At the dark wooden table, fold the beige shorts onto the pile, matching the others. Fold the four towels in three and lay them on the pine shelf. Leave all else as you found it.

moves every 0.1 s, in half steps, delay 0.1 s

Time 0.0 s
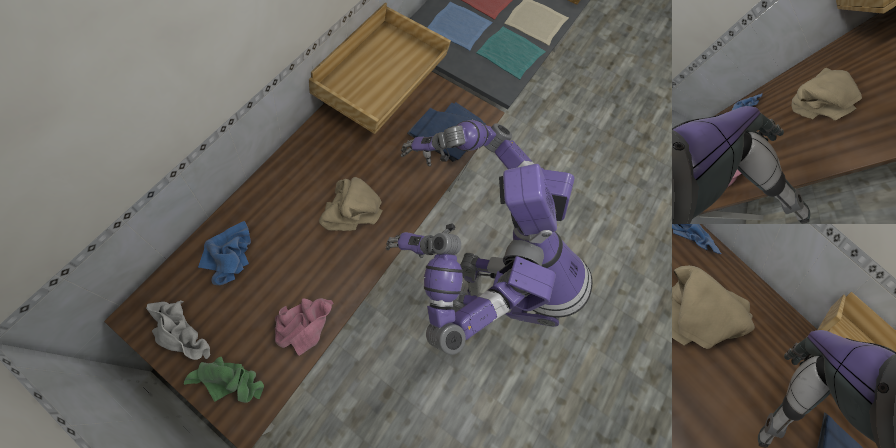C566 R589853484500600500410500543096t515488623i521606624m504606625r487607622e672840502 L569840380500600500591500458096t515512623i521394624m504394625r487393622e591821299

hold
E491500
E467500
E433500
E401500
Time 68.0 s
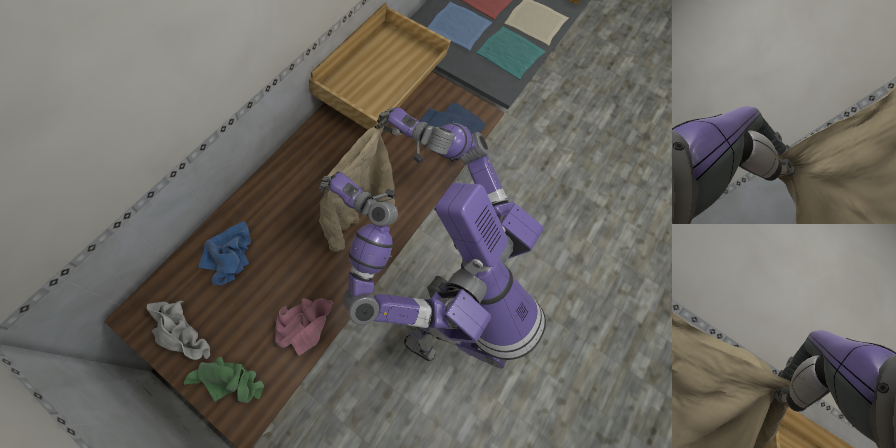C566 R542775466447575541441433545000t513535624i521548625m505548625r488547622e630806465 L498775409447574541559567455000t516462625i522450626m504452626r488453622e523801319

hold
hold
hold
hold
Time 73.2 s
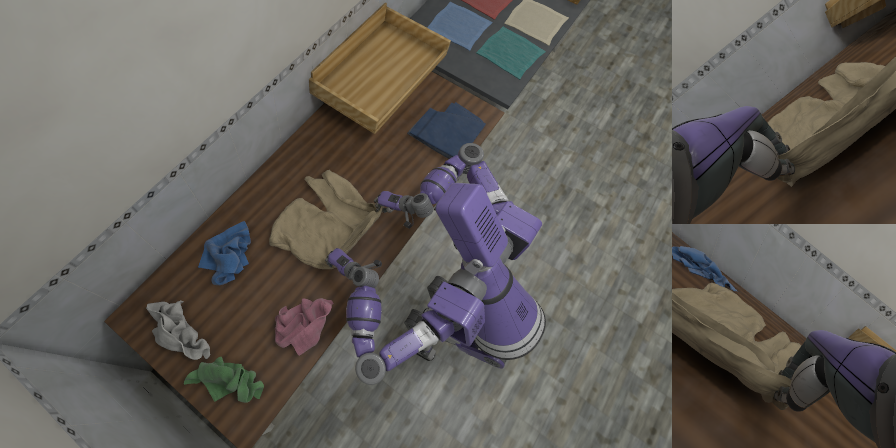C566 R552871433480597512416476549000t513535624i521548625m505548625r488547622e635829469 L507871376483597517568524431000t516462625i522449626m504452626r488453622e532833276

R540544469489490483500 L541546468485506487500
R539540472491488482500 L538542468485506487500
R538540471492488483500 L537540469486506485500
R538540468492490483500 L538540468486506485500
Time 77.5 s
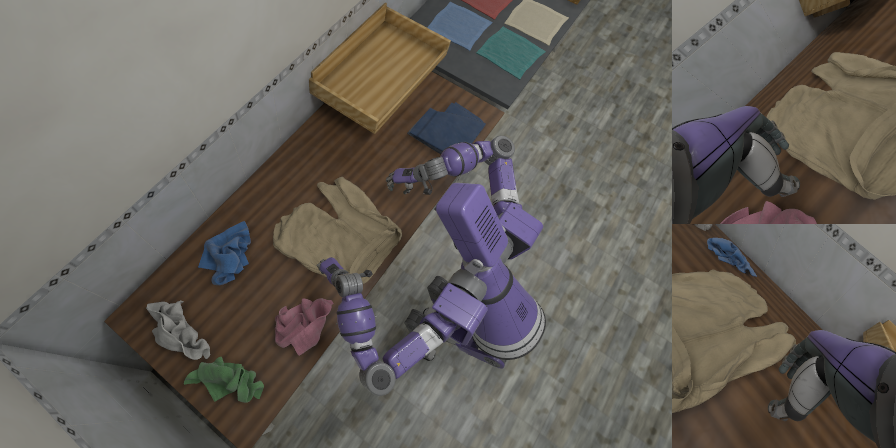C566 R569853454500600499406500533042t515518624i521575625m504575625r488576622e662819472 L500851359500600500556500417042t515482625i521424625m504425625r487424621e534825272

R498448572502496499500 L449444496500508500500
R498466547 L468464497
R499490516 L490488500
hold
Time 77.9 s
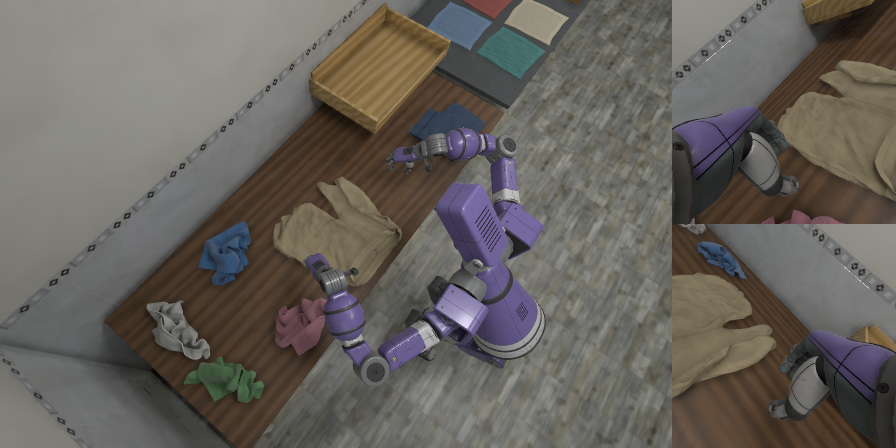C566 R569844466500600500405500531042t515518624i521575625m504575625r488576622e663817472 L491842359500600500553500415042t515482625i521424625m504425625r487424621e531824276

hold
hold
hold
R500500497
R499502493496498501500
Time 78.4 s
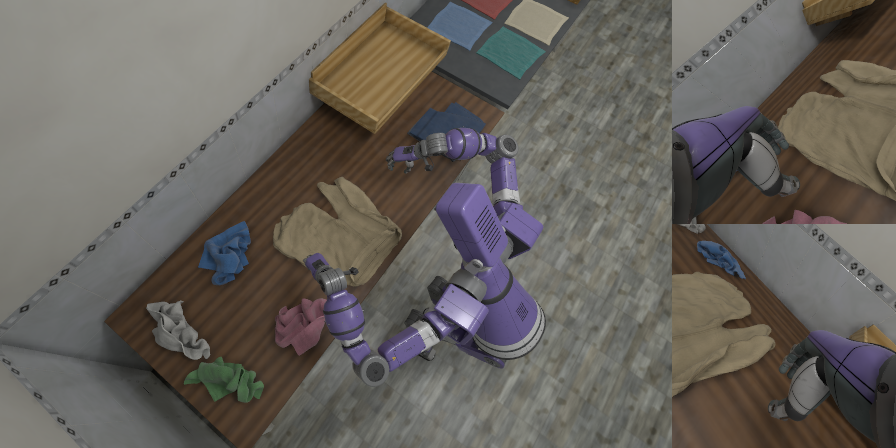C566 R569844466500600500405500531042t515518624i521575625m504575625r488576622e663817472 L491842359500600500553500415042t515482625i521424625m504425625r487424621e531824276

R497502487491498502500
R495504481484500502500e502496499 Le500502500
R492506471477502503500
R493508462472502504500
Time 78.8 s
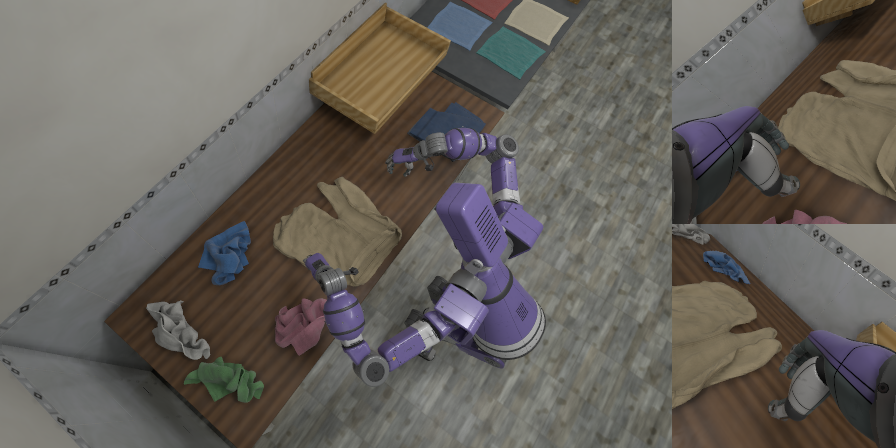C566 R568845461499599488405502531042t515518624i521575625m504575625r488576622e663817472 L491842359500600500553500415042t515482625i521424625m504425625r487424621e531824276

R492506453465502504500
R490502447458502505500e498504501
R488498441452504504500e503504500
R489490437446508502500e498510501
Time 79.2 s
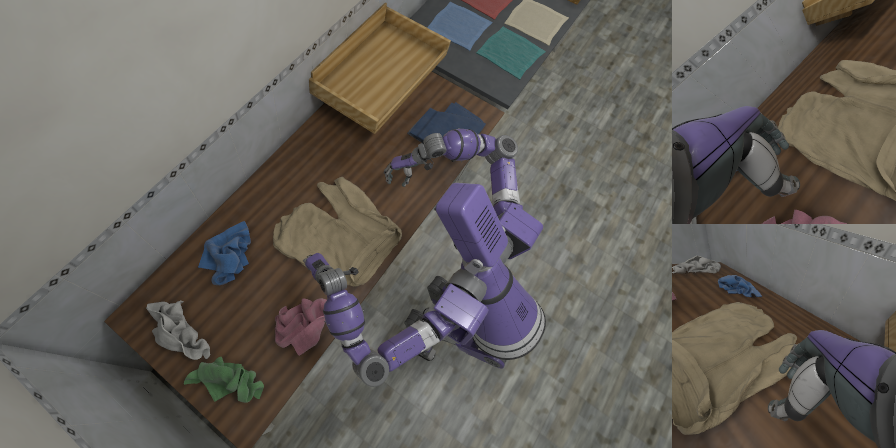C566 R566846451496593464405508531042t515518624i521575625m504575625r488576622e663819472 L491842359500600500553500415042t515482625i521424625m504425625r487424621e531824276

R489482433438510502500e501512502 Le502496499
R488474436434510500500e498514501
R486462440428512498500e503512500
R484456447422516494500e503514500
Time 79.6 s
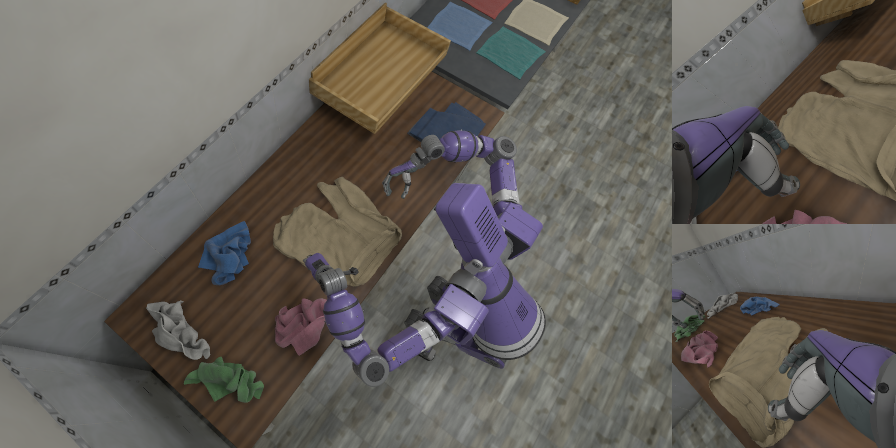C566 R562838433490561421408525530042t515518624i521575625m504575625r488576622e663822472 L491842359500600500553500415042t515482625i521424625m504425625r487424621e531824276

R480444457415520492500e503514500
R478442472412522487500e503520500
R474436490409524484500e503518500
R471436508404524481500e503518500
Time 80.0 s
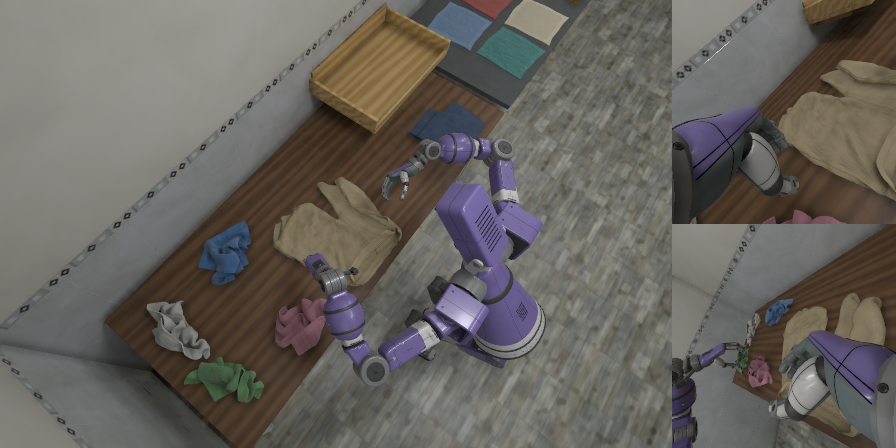C566 R557822425477500403416551520042t515518624i521575625m504575625r488576622e663825472 L491842359500600500553500415042t515482625i521424625m504425625r487424621e531824276

R466440528403526476500e500520500
R464450548400526471500e504518499
R462466565398526470500e504518499
R457478576396528467500e502520499
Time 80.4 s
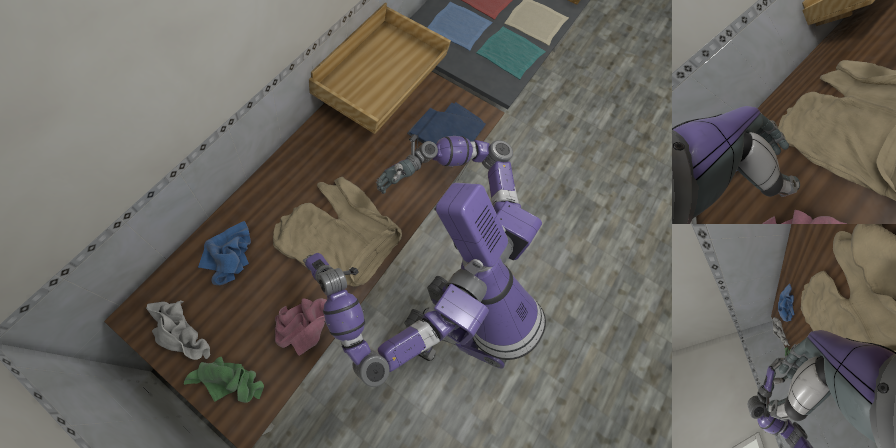C566 R548809437454442433430570488042t515518624i521575625m504575625r488576622e663829472 L491842359500600500553500415042t515482625i521424625m504425625r487424621e531824276

R456490577393524464500e494520499
R454500568396520467500e487518500
R452508552399516467500e477516500
R450516531401510463500
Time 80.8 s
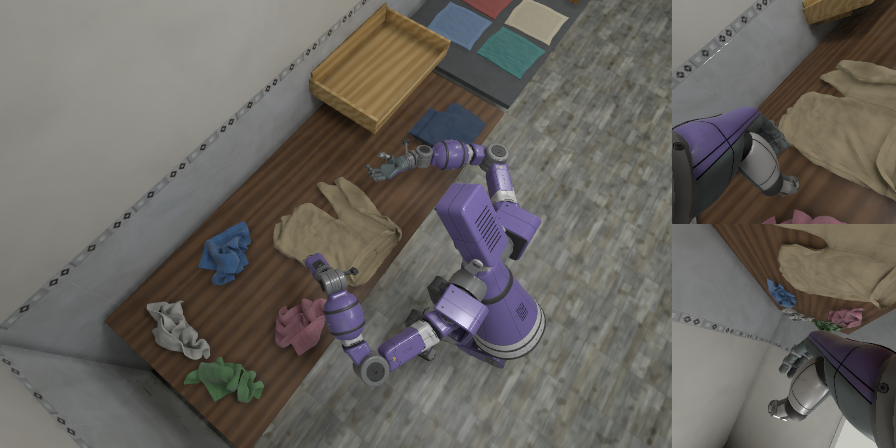C566 R538808453432428490442562448042t515518624i521575625m504575625r488576622e661832472 L491842359500600500553500415042t515482625i521424625m504425625r487424621e531824276

R452528509404504461500
R455540494407500458500
R460552478409496454500e462514497
R467562464411494450500e464514495
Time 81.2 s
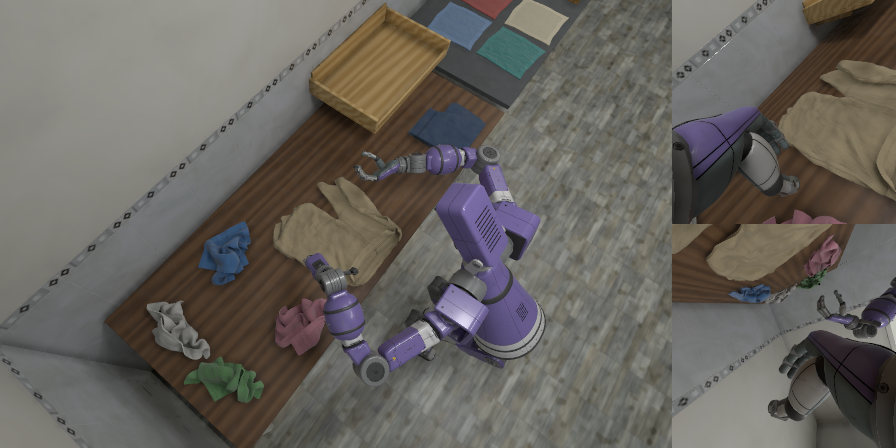C566 R526819455412471537456521412042t515518624i521575625m504575625r488576622e651836471 L491842359500600500553500415042t515482625i521424625m504425625r487424621e531824276

R475572458413494443500e464510495
R484580467416500434500e464502495
R495582481425508429500e466494496
R509572498439514431500e472488496
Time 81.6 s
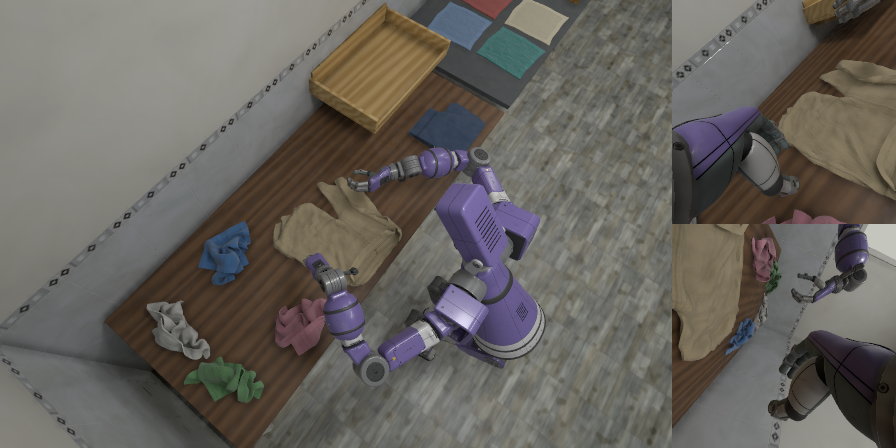C566 R522836449412529537458487410042t515518624i521575625m504575625r488576622e645837471 L491842359500600500553500415042t515482625i521424625m504425625r487424621e531824276

R517564509447518432500
R524550512455520439500
R530542510460522442500
R533532507465522448500
